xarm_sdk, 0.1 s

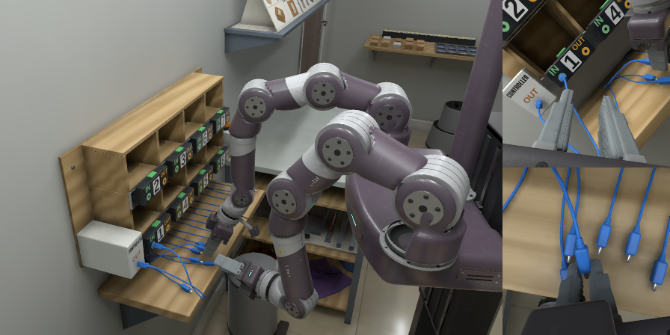R 496 -211 37, 42 2 -91, 7 -100 1, 12. L 430 -28 146, 83 -55 -8, -37 -45 -81, 30. Base. Camera 325 837 902, 4 -87 -48, -100 -7 3
right.set_servo_cartesian([496.1, -210.5, 36.8, 179.2, -25.2, 4.5])
right.set_gripper_position(106)
left.set_servo_cartesian([430.0, -28.1, 146.2, -95.4, -35.2, -120.0])
left.set_gripper_position(269)
base.move(0.0, 0.0, 0.0)

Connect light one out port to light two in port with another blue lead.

right.set_servo_cartesian([497.4, -209.2, 23.4, 180.1, -27.5, 4.1])
right.set_gripper_position(0)
left.set_servo_cartesian([429.9, -27.8, 145.6, -95.4, -35.2, -120.0])
